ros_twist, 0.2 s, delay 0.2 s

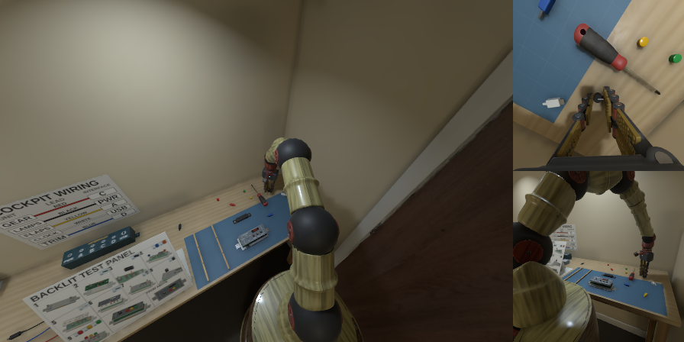R 671 -232 874, 0 0 -100, 76 65 0, 21. Base. Camera 54 153 1771, 64 -30 -71, -43 -90 0

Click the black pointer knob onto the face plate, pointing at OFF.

twist: {linear: {x: 0.000, y: 0.000, z: 0.000}, angular: {x: 0.00, y: 0.00, z: 0.00}}
gripper: {position: 0.009}
cmd_vel: {linear: {x: 0.000, y: 0.000}, angular: {z: 0.00}}
